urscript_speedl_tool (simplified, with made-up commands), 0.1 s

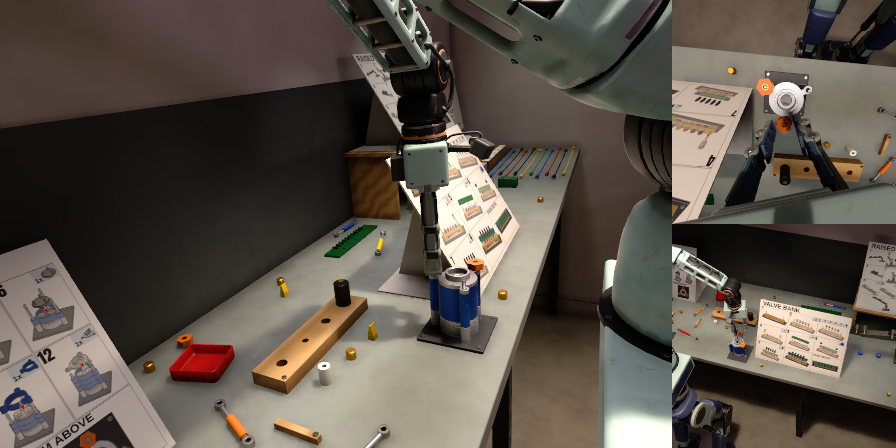R 120 283 646, 1 100 -1, -18 -1 -98, 33. Base. Camera 411, -4 31 95, 99 12 0

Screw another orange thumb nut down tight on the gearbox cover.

speedl(in_tool([0.000, 0.000, 0.000, 0.03, 0.01, -1.97]), a=5)
rq_move(195)
set_base([0.000, 0.000, 0.00])
